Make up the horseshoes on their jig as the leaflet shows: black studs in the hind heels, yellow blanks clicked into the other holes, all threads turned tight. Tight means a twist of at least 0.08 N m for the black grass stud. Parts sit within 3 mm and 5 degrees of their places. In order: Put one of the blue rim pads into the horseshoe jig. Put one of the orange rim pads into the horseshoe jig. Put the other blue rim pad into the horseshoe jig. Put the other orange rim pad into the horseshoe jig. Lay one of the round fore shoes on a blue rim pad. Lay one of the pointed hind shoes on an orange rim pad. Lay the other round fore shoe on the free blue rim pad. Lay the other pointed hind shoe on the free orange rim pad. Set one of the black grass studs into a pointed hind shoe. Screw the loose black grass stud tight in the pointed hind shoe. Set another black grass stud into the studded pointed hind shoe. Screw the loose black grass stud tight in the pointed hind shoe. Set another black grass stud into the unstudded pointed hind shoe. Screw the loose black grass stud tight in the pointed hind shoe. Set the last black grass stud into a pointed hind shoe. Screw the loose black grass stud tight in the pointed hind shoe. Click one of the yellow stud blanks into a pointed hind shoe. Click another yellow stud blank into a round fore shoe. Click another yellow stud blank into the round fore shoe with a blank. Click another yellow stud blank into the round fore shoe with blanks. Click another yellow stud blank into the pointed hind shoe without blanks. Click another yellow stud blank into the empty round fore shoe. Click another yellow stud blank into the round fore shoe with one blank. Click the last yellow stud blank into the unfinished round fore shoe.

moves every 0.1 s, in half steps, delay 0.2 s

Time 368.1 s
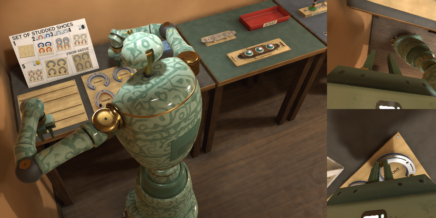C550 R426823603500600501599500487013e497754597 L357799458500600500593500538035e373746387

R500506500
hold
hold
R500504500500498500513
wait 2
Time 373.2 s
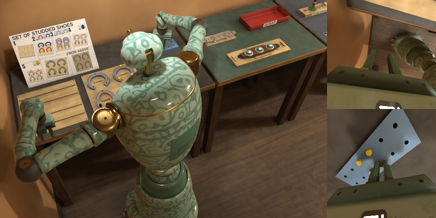C550 R489824647500600500599500487013e539750598 L357799458500600500593500538035e373746387

R458450453
R438466433
R426482419498498499500
R421494413
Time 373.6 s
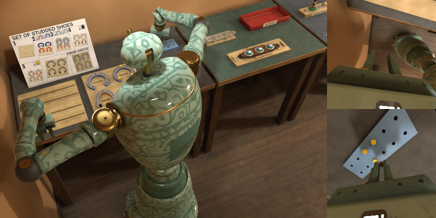C550 R482814640500600500599500487013e540747598 L357799458500600500593500538035e373746387

R419500409
R419500409
R417500407
R417500410
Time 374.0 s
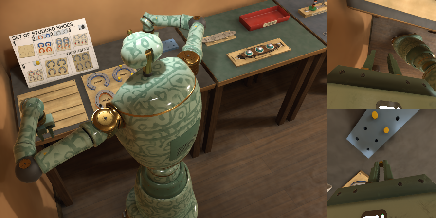C550 R465813621501600500599499488013e532747600 L357799458500600500593500538035e373746387

R417500410e428500506
R419498409
R419498409
R419500409
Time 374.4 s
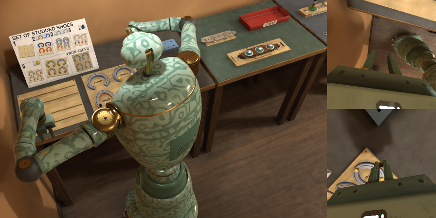C550 R448813601501600500599499488013e517747601 L357799458500600500593500538035e373746387

R417500410
R419500411
R420500410
R420498410
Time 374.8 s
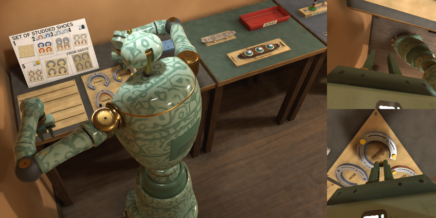C550 R428813579501600500599499488013e497749598 L357799458500600500593500538035e373746387

R421498413
R424500418
R441508433
R459514452
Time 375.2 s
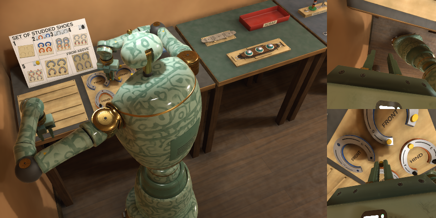C550 R413813562501600500599499488013e477751588 L357799458500600500593500538035e373746387

R478518476
R493518492
R500512500
R502508501
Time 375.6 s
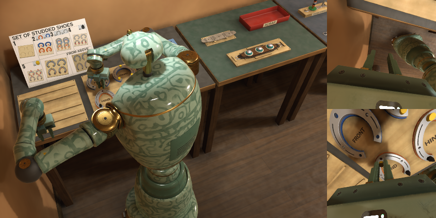C550 R405816553501600500599499488013e470754583 L357799458500600500593500538035e373746387

hold
R500504500
hold
hold
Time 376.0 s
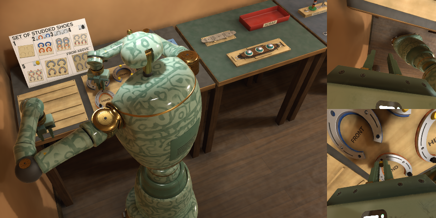C550 R405818553500600500599500488013e470754583 L357799458500600500593500538035e373746387

hold
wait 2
R502504501
R502508501
R503508500
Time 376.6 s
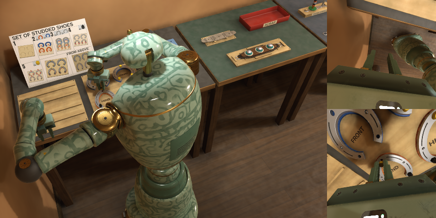C550 R405818553500600500599500488013e470755583 L357799458500600500593500538035e373746387

R503508500
R502510501
R502512501
R500512500
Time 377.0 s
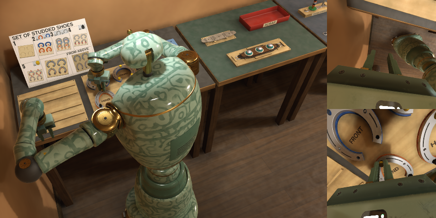C550 R405821553500600500599500488013e470756583 L357799458500600500593500538035e373746387

R500510500
R502508501
hold
hold
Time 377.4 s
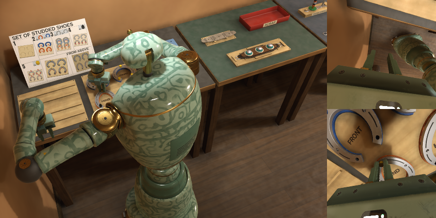C550 R405822553500600500599500488013e470757583 L357799458500600500593500538035e373746387

R503510500
R503518500
R502522501
R502526501
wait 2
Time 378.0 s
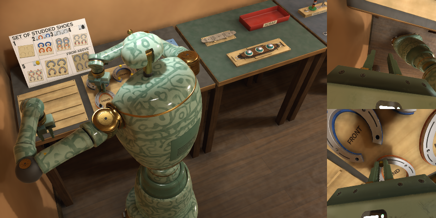C550 R405823553500600500599500488013e470757583 L357799458500600501593500538035e373746387

R502518501
R502512501
R502508501
R502506501
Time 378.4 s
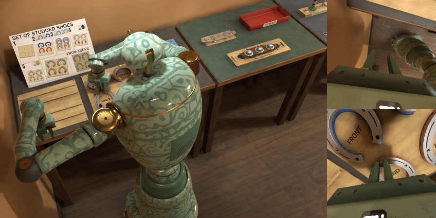C550 R405823553500600500599500488013e470757583 L357799458500600500593500538035e373746387

hold
hold
R502506501500500500513
hold
hold
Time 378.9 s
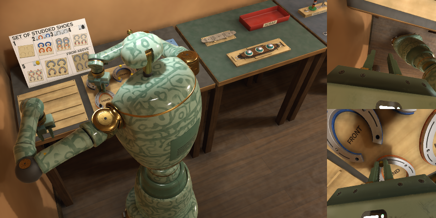C550 R405823553500600500599500488025e470757583 L357799458500600500593500538035e373746387

hold
R504500501
R504490501
R510472507
R517452518
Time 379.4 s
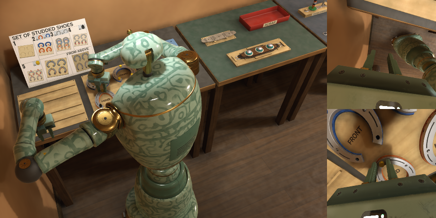C550 R405822553500600500599500488026e470757583 L357799458500600500593500538035e373746387

R533452540
R551468566
R566486585
R576496595
